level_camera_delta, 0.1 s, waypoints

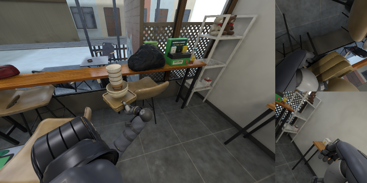R 574 290 -60, 29 89 34, 57 -45 69, 46, tips 15 16 124, 21 77 126, 4 77 125, -13 78 122, -27 79 109. L -108 461 457, -66 -21 72, 12 -98 -18, 38, tips 16 -32 122, 21 -84 125, 4 -85 125, -12 -85 121, -27 -82 109. Base. Head 45 38. Camera 1509, 0 62 79, 100 0 0

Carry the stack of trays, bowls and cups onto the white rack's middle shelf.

R499500498500499500499t501500500i499500500l500500500 L499495498504500501485t502482495i499522497m501515497r500508500l500502500 B563500500
